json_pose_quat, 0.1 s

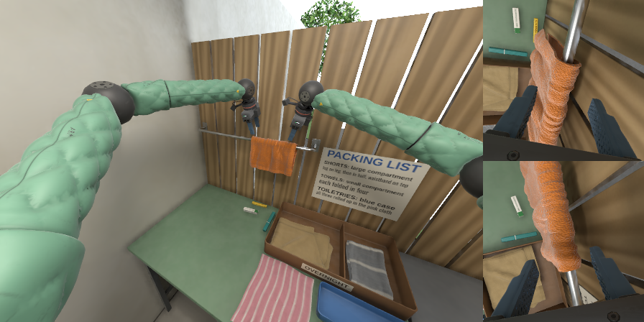R 944 -30 576, 39 18 -90, 91 -24 34, 59. L 994 162 576, 30 -19 -93, 91 -24 34, 59. Base. Camera 158 24 818, 86 22 -46, 25 -97 0
{"right": {"position": [0.944, -0.030, 0.576], "rotation": [0.051, 0.757, 0.615, 0.213], "gripper": 0.059}, "left": {"position": [0.994, 0.162, 0.576], "rotation": [0.170, 0.784, 0.594, 0.064], "gripper": 0.059}, "base": [0.000, 0.000, 0.000]}

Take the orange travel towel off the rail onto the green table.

{"right": {"position": [0.946, -0.032, 0.568]}, "left": {"position": [0.996, 0.162, 0.568]}}
